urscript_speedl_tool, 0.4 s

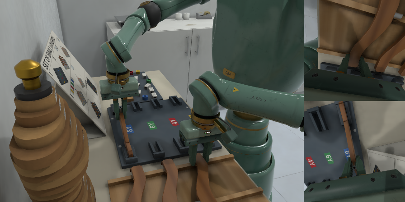R -99 414 651, 0 100 -1, -96 -1 -28, 11. L 131 457 496, 0 100 -1, -96 -1 -28, 29. Base. Camera 487, 0 49 87, 100 0 0

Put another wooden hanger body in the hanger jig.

speedl(in_tool([-0.001, 0.000, -0.008, 0.01, 0.00, 0.00]), a=5) # right
rq_move(161) # right
speedl(in_tool([-0.005, 0.015, -0.085, -0.17, -0.01, 0.00]), a=5) # left
rq_move(208) # left
set_base([0.000, 0.000, 0.000])
